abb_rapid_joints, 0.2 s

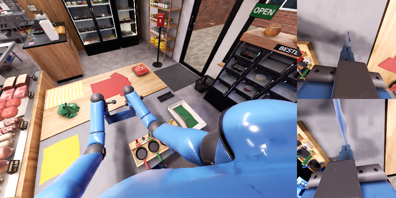R joints -15 32 75 0 -107 -73, 601 -72 193, 0 0 -100, 100 -2 0, 2. L joints -9 31 77 0 -108 98, 606 131 192, 0 -1 -100, 100 -2 0, 2. Torso joints 782. Base. Camera 103 -25 903, 60 -23 -77, -36 -93 0
T_ROB_R: MoveAbsJ [-15.2,32.4,74.6,0.2,-107.0,-73.5], vmax, fine, tool0;
T_ROB_R: g_MoveTo 2.1;
T_ROB_L: MoveAbsJ [-9.2,30.9,77.0,0.2,-107.8,98.1], vmax, fine, tool0;
T_ROB_L: g_MoveTo 1.9;
Set_torso [781.6];
Set_base [0.0,0.0,0.0];

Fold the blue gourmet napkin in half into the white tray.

T_ROB_R: MoveAbsJ [-15.1,32.3,74.9,0.3,-107.1,-73.5], vmax, fine, tool0;
T_ROB_R: g_MoveTo 0.5;
T_ROB_L: MoveAbsJ [-9.3,30.8,77.3,0.2,-107.9,98.1], vmax, fine, tool0;
T_ROB_L: g_MoveTo 0.0;
Set_base [12.9,-56.1,-3.0];
